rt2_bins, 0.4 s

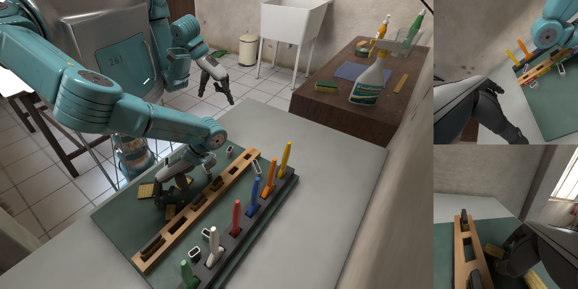R 433 -253 34, 17 -42 -89, -88 -47 5, 20, tips 16 24 124, 15 74 126, 6 43 74. L 400 88 172, 0 0 -100, -100 0 0, 72, tips 15 12 123, 16 -106 124, 6 -44 74. Base. Camera 715 -501 562, -35 66 -67, 89 45 -3

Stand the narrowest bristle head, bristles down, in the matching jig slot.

0 128 128 126 128 127 128 255 128 138 126 129 120 127 128 128 128 128 128 128 128 128 128 64 128 128 128 128 128 128 128 128 128 128 128 128
